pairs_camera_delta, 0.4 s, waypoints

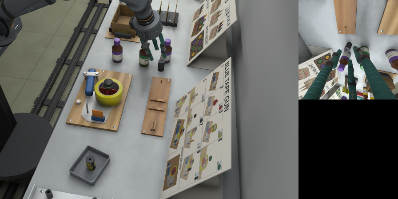R 33 -190 1244, 23 48 85, -79 60 -13, 48. Camera 899, 6 -67 -74

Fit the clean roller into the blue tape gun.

position x=+14 y=+23 z=+37 rotation rx=+0.3 ry=-0.7 rz=-2.4
